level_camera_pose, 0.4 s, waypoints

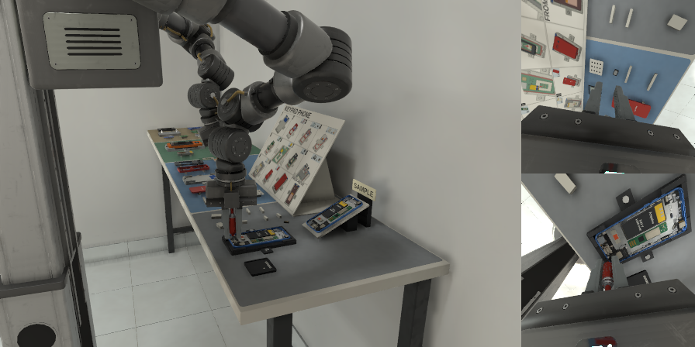R -66 387 815, 1 100 0, 100 -1 8, 15. L -95 298 1141, 32 94 15, -90 35 -26, 22. Base. Camera 430, 0 29 96, 100 0 0
R484597454501600500600499508015 L476574535532594515410535474022 B500500500

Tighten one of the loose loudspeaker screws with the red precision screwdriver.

R484597454501600500598499519000
